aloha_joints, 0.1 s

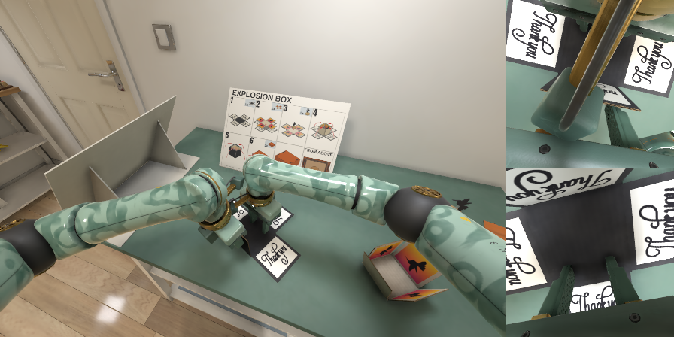R joints 78 12 -85 80 101 -105 -34, 507 -23 814, 1 -1 -100, 72 70 1, 40. L joints 68 28 -73 116 92 -110 70, 435 49 868, 17 -18 -97, -71 -70 1, 40. Torso joints 284. Base. Camera 171 -1 1327, 75 -1 -66, -1 -100 0
[1.189, 0.490, -1.276, 2.028, 1.614, -1.916, 1.227, 0.37, 1.353, 0.204, -1.475, 1.390, 1.761, -1.836, -0.585, 0.36, 0.284, 0.000, 0.000, 0.000]

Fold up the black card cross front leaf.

[1.083, 0.483, -1.229, 2.014, 1.388, -1.769, 1.106, 0.37, 1.335, 0.207, -1.469, 1.381, 1.757, -1.815, -0.608, 0.36, 0.283, 0.000, 0.000, 0.000]
